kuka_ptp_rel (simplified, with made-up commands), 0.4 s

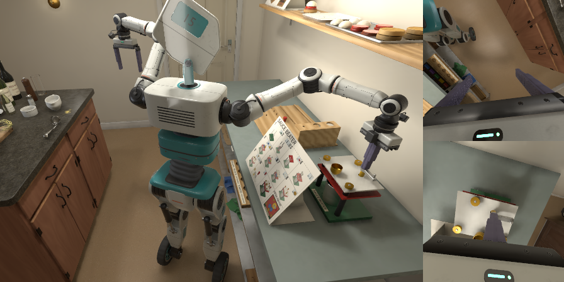R joints 129 49 71 70 63 88 -65, 51 -749 221, 1 0 -100, -84 -54 -1, 0. L joints 138 -9 93 85 43 98 101, 329 502 383, 0 0 -100, 0 100 0, 128. Torso joints 392. Base. Camera -838 -448 835, 77 29 -56, 35 -94 -1

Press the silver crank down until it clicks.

R: PTP_REL {A1 -0.77, A2 0.50, A3 1.56, A4 0.22, A5 0.20, A6 -1.16, A7 0.03}
L: PTP_REL {A1 0.05, A2 -0.38, A3 -0.06, A4 0.14, A5 -0.04, A6 0.11, A7 0.11}
